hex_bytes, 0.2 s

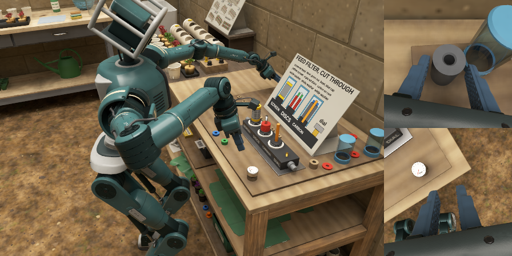R 125 599 802, 34 94 0, -2 1 -100, 23. L 448 765 1582, 76 65 1, 2 0 -100, 47. Base. Camera 834, -2 55 83, 100 4 0

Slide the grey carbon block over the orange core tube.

800800800800800800CAF8057FB85180080080091A800800800
